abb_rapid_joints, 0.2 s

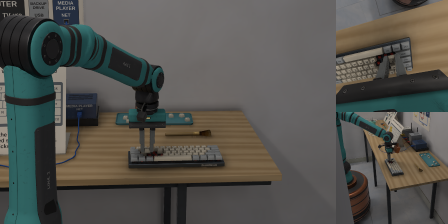R joints -17 -3 118 0 64 -31, 571 153 816, 0 0 -100, -74 68 0, 17. Base. Camera -563 -982 1486, 69 64 -33, 68 -73 1
MoveAbsJ [-16.6,-2.8,118.3,0.1,64.3,-30.8], vmax, fine, tool0;
g_MoveTo 16.8;
Set_base [0.0,0.0,0.0];

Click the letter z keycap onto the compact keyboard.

MoveAbsJ [-16.6,-2.4,119.2,0.1,62.9,-30.9], vmax, fine, tool0;
g_MoveTo 11.5;
Set_base [0.0,0.1,0.0];
